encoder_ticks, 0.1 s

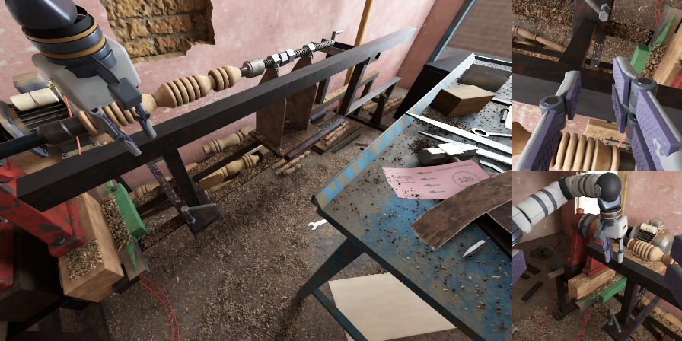R joints 151 76 79 116 -1 -51 114, 336 -113 1116, 0 100 -7, 100 0 5, 120. L joints 147 53 80 115 -78 -96 117, 410 238 905, 19 10 -98, -83 55 -11, 30. Torso joints 362. Camera 152 5 1115, 67 4 -75, 7 -100 0
3771,2908,2948,3371,2033,1466,3346,120,3721,2654,2962,3360,1157,953,3383,30,362

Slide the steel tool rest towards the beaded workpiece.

3769,2909,2947,3371,2034,1466,3344,120,3687,2603,2934,3393,1088,964,3373,30,362
